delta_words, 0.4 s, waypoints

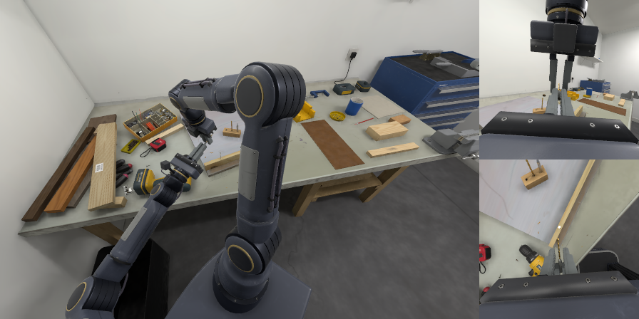R -127 479 525, 14 97 22, 84 0 -55, 15. L -145 490 497, 53 -26 81, 84 1 -54, 5. Camera 707, 0 75 66, 100 0 0

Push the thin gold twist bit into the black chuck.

R down 1 near 1 tipaway 0 close 15 L right 0 tipaway 0 close 4
